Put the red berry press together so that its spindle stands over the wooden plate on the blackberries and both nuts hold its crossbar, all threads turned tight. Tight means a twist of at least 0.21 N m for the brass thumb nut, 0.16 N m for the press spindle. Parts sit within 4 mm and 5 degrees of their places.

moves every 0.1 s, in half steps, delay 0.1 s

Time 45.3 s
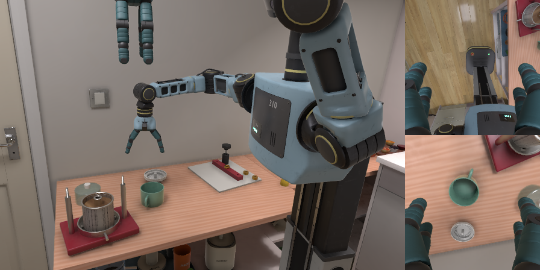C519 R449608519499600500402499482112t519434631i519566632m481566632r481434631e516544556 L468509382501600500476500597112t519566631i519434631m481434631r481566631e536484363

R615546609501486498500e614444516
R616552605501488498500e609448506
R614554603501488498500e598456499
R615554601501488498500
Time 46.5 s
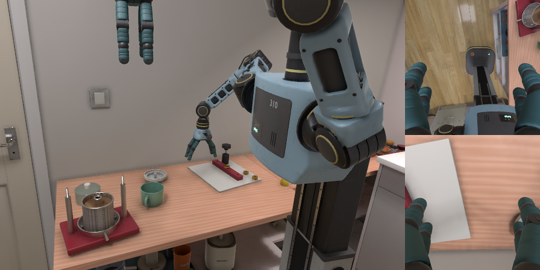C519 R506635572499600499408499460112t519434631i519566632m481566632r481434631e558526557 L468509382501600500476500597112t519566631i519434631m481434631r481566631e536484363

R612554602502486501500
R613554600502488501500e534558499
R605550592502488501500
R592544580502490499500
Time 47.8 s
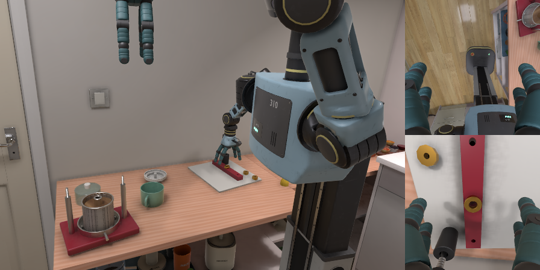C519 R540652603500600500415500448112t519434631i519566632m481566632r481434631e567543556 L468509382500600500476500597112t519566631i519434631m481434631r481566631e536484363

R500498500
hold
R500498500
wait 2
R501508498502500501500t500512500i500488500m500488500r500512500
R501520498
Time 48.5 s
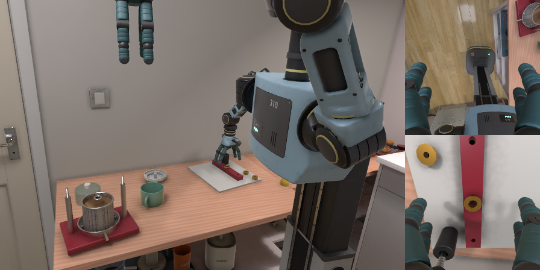C519 R540652603500600500415500448112t519434631i519566632m481566632r481434631e567543556 L468509382501600500476500597112t519566631i519434631m481434631r481566631e536484363

R501534498t500511499i500490499m500490499
R501544498t500510499i500492499m500492499r500509499
R501548498t500511500i500491499m500491499r500510499
R501546498t500512500i500490499m500489499r500511499e495552496
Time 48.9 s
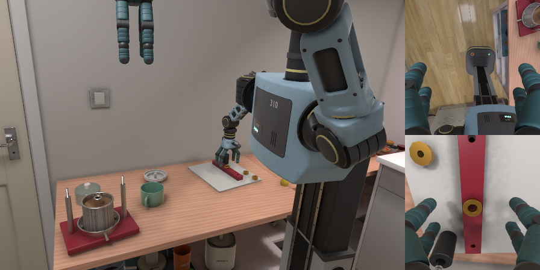C519 R539657603500600500415500448090t519448631i519554632m481554632r481447632e565547556 L468509382500600500476500597112t519566631i519434631m481434631r481566631e536484363

R501538498t500512500i500489500m500489500r500511500e507554490
R502532499t500512500i500489500m500488500r500512500e513554485
R503520497t500506500i500488500m500488500r500512500e512538487
Rt500505500i500489500m500489500r500505500e504520495
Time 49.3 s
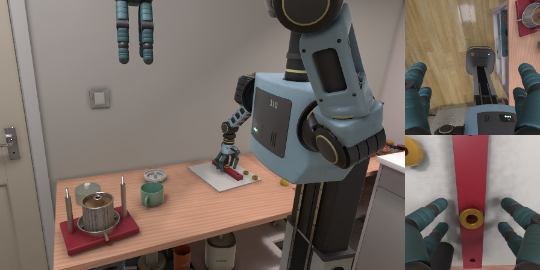C519 R539664603500600500415500448063t519463631i519542631m481542631r481459631e566556555 L468509382501600500476500597112t519566631i519434631m481434631r481566631e536484363

Rt500503500i500495500m500495500r500505500
R502500499t500501500i500499500m500499500r500501500
Rt500506499i500491499m500491499r500511499
Rt500501500i500498500m500498500r500503500
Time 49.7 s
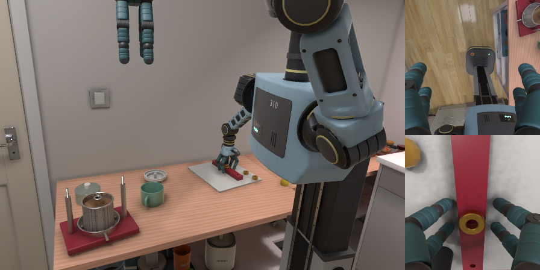C519 R539666603500600500415500448050t519468631i519534631m481533631r481466631e566558554 L468509382501600500476500597112t519566631i519434631m481434631r481566631e536484363

Rt500507499i500490498m500490498r500510498
Rt500504500i500495500m500495500r500504500
Rt500504500r500504500
Rt500504501i500497501m500497501r500503501
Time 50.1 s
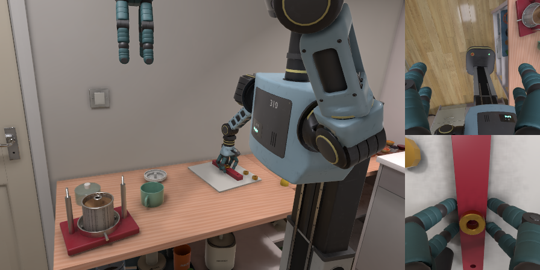C519 R539666603500600500415500448036t519474631i519525630m481525630r481475630e566558554 L468509382500600500476500597112t519566631i519434631m481434631r481566631e536484363

Rt500504501i500496501m500496501r500504501
Rt500505500i500495500m500496500
Rt500503499i500496499m500496499r500504499
Rt500512496i500482494m500482494r500518494
Rt500521492i500469486m500469486r500531486
Rt500524489i500464481m500464481r500536481
Rr500535482
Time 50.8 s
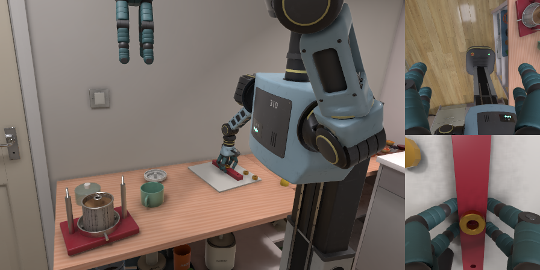C519 R539666603500600500415500448028t519478630i519522631m481522631r481478631e566558554 L468509382501600500476500597112t519566631i519434631m481434631r481566631e536484363

Rt500523490m500465482
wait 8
R501490498
R501480498500498500500
R497460495500494500500
R491434489500488500500
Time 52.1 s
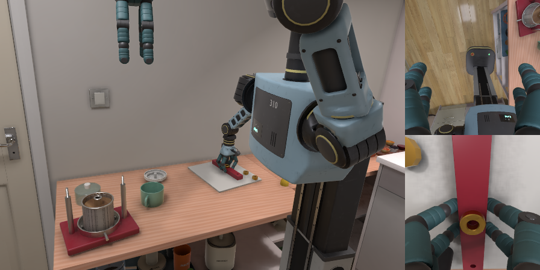C519 R539665603500600500415500447027t519478630i519522631m481522631r481478631e567557554 L468509382501600500476500597112t519566631i519434631m481434631r481566631e536484363

R473418472500478500500
R446412447500470500500
R418418423500462500500
R398434405500460500500
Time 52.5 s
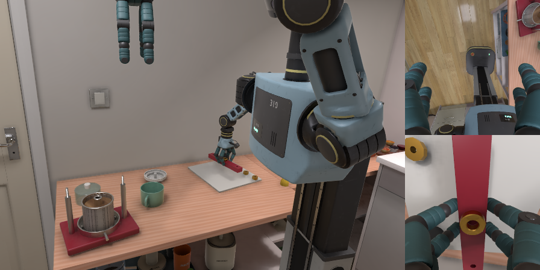C519 R534652598500600501422500437027t519478630i519522631m481522631r481478631e570547554 L468509382500600500476500597112t519566631i519434631m481434631r481566631e536484363

R386448397500458500500
R383458392498458501500
R383460392498458501500e461486514
R385460393498458501500e456500515
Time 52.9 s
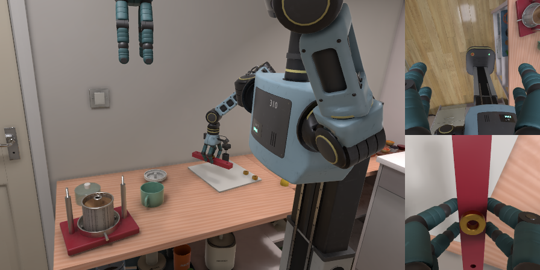C519 R515644581500600501440501420027t519478630i519522631m481522631r481478631e566537556 L468509382501600500476500597112t519566631i519434631m481434631r481566631e536484363

R385460393499460502500
R387458393499460502500
R387458393500460500500
R387458393498458499500
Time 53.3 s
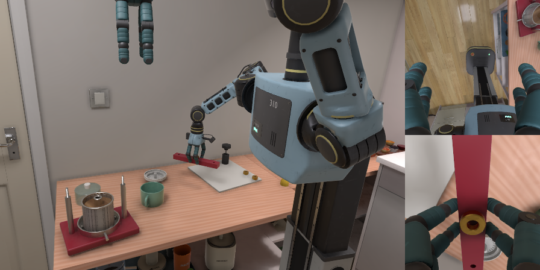C519 R495638564500600501460501408027t519478630i519522631m481522631r481478631e558536558 L468509382500600500476500597112t519566631i519434631m481434631r481566631e536484363

R387460393498458499500e411526512
R387460391499460502500e407532507
R390458390499460502500
R392456389499460502500
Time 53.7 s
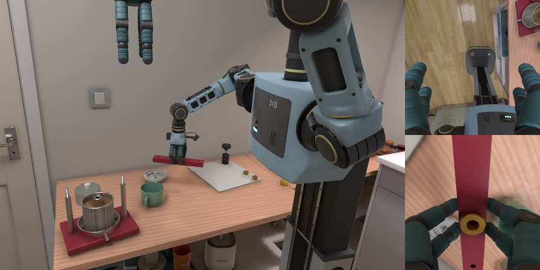C519 R475632546501600500483501401027t519478630i519522631m481522631r481478631e543540561 L468509382501600500476500597112t519566631i519434631m481434631r481566631e536483363

R392456389499460502500
R393458387499460502500
R393458387499460502500
R395458385499460502500
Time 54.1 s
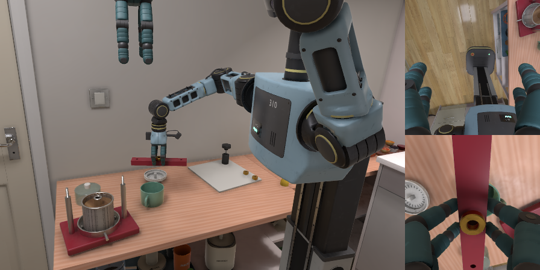C519 R457625528501600501507501400027t519478630i519522631m481522631r481478631e524544559 L468509382500600500476500597112t519566631i519434631m481434631r481566631e536483362

R398456384499460502500
R398456384499460502500
R398456384499462502500e385506420
R399458386499462502500e391500409
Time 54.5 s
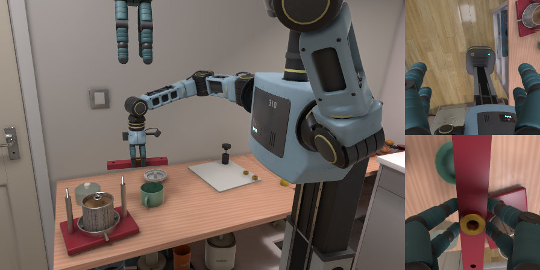C519 R438619509501600500530500404027t519478630i519522631m481522631r481478631e504546550 L468509382500600500476500597112t519566631i519434631m481434631r481566631e536483362

R407460395499464502500e404496406
R418464406499468502500e420496409
R437470428499476502500t500522491e439496422
R458478449499484502500
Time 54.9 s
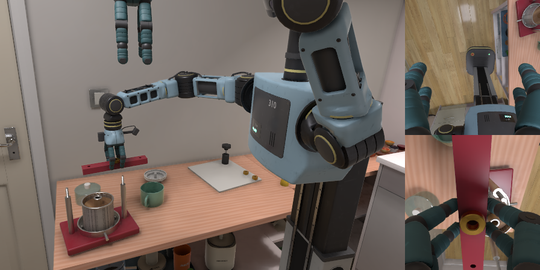C519 R422613492501600500548500412027t519478630i519522631m481522631r481478631e487546535 L468509382501600500476500597112t519566631i519434631m481434631r481566631e537483362

R477484471499490502500
hold
hold
hold
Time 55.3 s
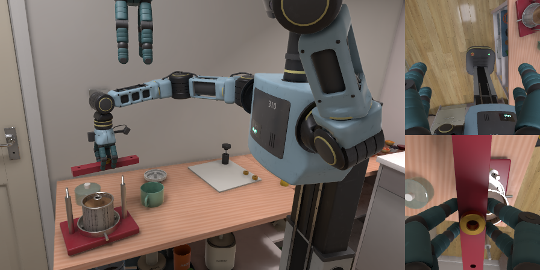C519 R418611487501600500554500416027t519478630i519522631m481522631r481478631e482546528 L468509382501600500476500597112t519566631i519434631m481434631r481566631e537484363

hold
hold
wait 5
R501494488499500502500
R498496477
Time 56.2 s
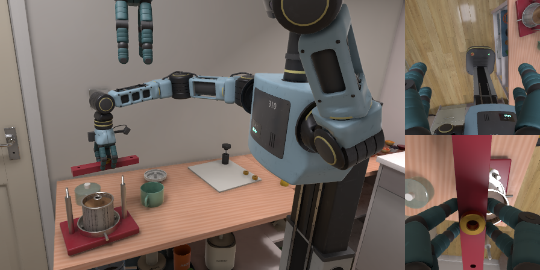C519 R418611487500600500553500416027t519478630i519522631m481522631r481478631e482546528 L468509382501600500476500597112t519566631i519434631m481434631r481566631e536484363

R491496452
R484500433
R479508426
R482516432
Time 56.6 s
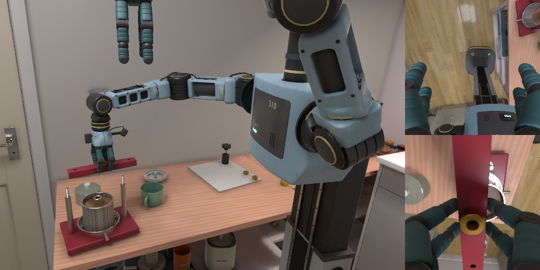C519 R416612481500600499553500416027t519478630i519522631m481522631r481478631e480546523 L468509382501600500476500597112t519566631i519434631m481434631r481566631e536484363

R490520454
R496520476
R502516494
R504516501
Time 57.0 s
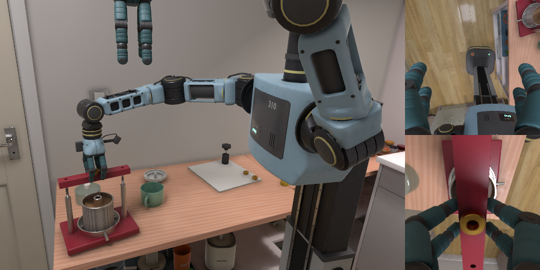C519 R413616472500600500553500415027t519478630i519522631m481522631r481478631e476549515 L468509382501600500476500597112t519566631i519434631m481434631r481566631e536484363

R504518501
R504524499
R503530497
R504532499
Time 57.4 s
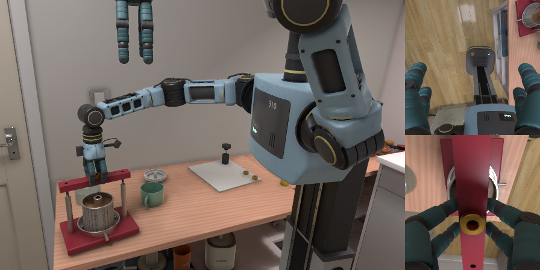C519 R413620472500600499554500416027t519478630i519522631m481522631r481478631e476550514 L468509382501600500476500597112t519566631i519434631m481434631r481566631e536484363

R504528499
R504520499
R504510499
hold
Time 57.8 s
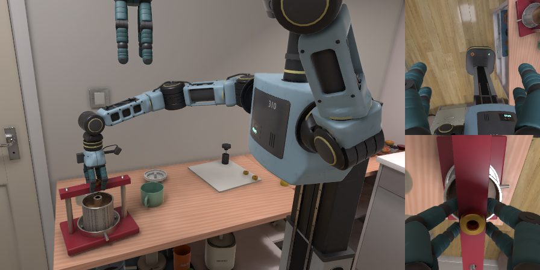C519 R413625472500600500554500416027t519478630i519522631m481522631r481478631e476553513 L468509382501600500476500597112t519566631i519434631m481434631r481566631e536484363

hold
R504498499t500516495i500472488m500472488r500527488
R502498499502500499500t500506499i500490497m500490497r500510497
Rt500499500i500501500m500501500r500499500
R502496499t500497500i500503500m500503500r500497500
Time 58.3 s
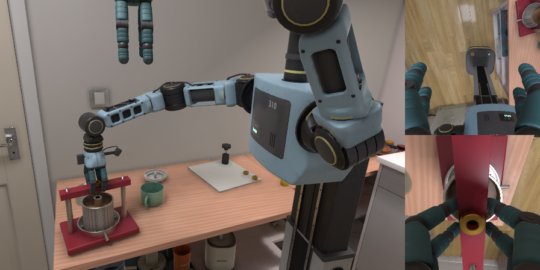C519 R413626472500600500553500416028t519478631i519522631m481522631r481478631e476553513 L468509382501600500476500597112t519566631i519434631m481434631r481566631e536484363

R504486499t500495500i500505500m500505500r500495500
R504472499t500495500i500506500m500506500r500495500e499482502
R504446501499502502500i500504500r500496500
R510426509500508500500m500502500
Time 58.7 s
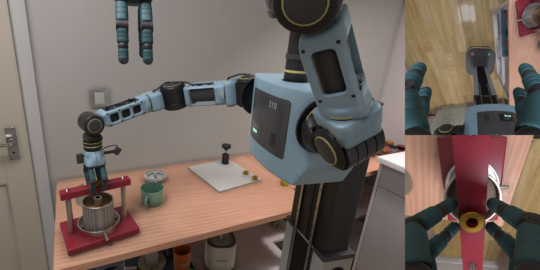C519 R413624472500600500554500416038t519473631i519527631m481527631r481473631e476552513 L468509382501600500476500597112t519566631i519434631m481434631r481566631e536484363

R530422535500518500500
R554434567500528500500
R574468598500532500500
R587502618500534500500
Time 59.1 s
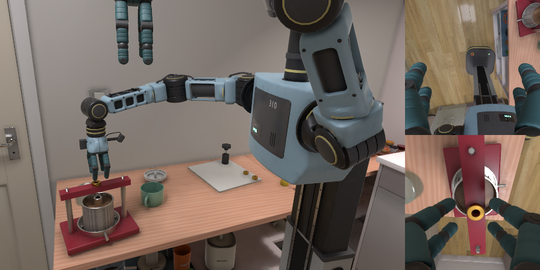C519 R416613476499600500546501411042t519471631i519529631m481529631r481471631e479547521 L468509382501600500476500597112t519566631i519434631m481434631r481566631e537483363

R593528626501532498500
R595538629501532498500
R595542627501532498500
R596542625501532498500
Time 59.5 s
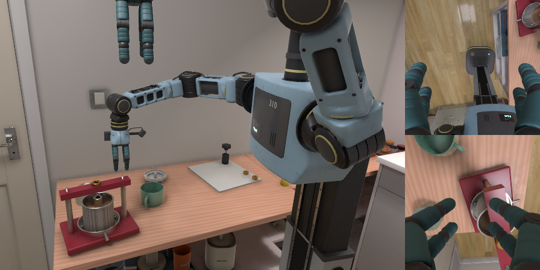C519 R431615496499600500529501404042t519471631i519529631m481529631r481471631e492547541 L468509382501600500476500597112t519566631i519434631m481434631r481566631e536483363

R596542625501532498500
R596540625501532498500
R593538626501532498500
R594538624501532498500
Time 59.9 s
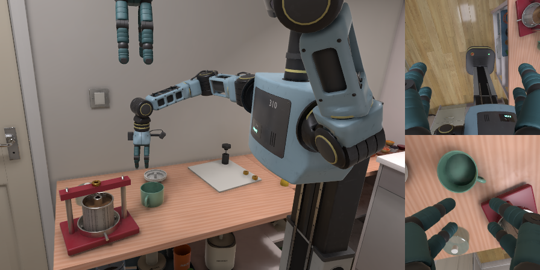C519 R446622518499600500511500401042t519471631i519529631m481529631r481471631e511546554 L468509382501600500476500597112t519566631i519434631m481434631r481566631e536483363

R599538621501534498500e603482531
R604538617501534498500e606484524 Le495506505
R611538608500532500500e605486517
R617538600500532500500
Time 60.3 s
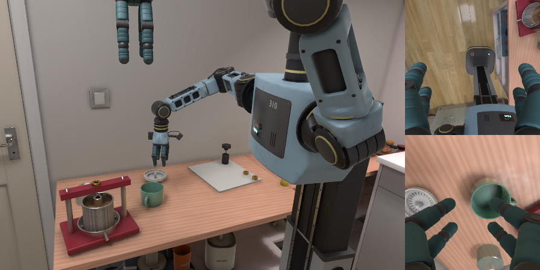C519 R462629538500600500491500400042t519471631i519529631m481529631r481471631e529543560 L468509382501600500476500597112t519566631i519434631m481434631r481566631e536484363

R626538590500532500500
R635536582500534500500
R641534569502532501500e599474486
R645532560502532499500e595474481
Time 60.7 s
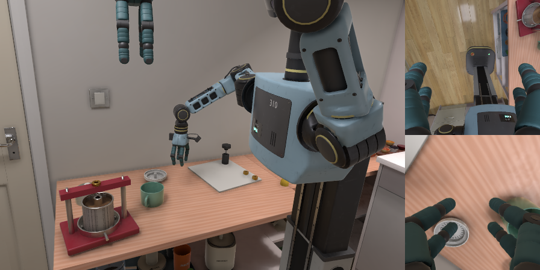C519 R482635555499600500473500404042t519471631i519529631m481529631r481471631e547539560 L468509382501600500476500597112t519566631i519434631m481434631r481566631e536483363

R650532551501532498500e590474476
R652532545501532498500e587474471
R652532543500530500500e571470470
R653532541500530500500e540454476
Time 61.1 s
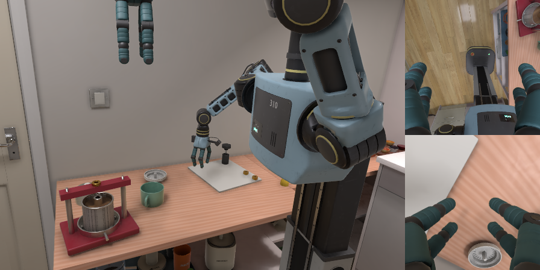C519 R507641564500600500455500411042t519471631i519529631m481529631r481471631e563534557 L468509382501600500476500597112t519566631i519434631m481434631r481566631e536484363

R653532541500530500500e504442487
R653530541501532498500e490448493
R652530543501532498500e502472492
R652528545501532498500e529502487
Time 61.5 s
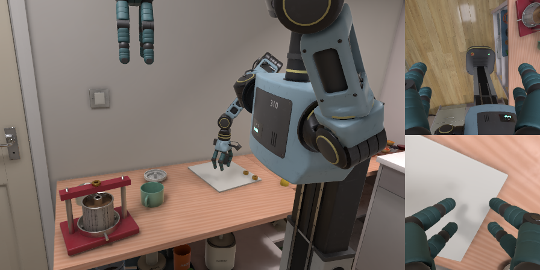C519 R532647571499600500440499420042t519471631i519529631m481529631r481471631e567526553 L468509382501600500476500597112t519566631i519434631m481434631r481566631e536484363

R652528545502530501500e554520478
R648528542502528501500e566534473
R634526534500526500500e562540472
R611522527501522498500e559540469
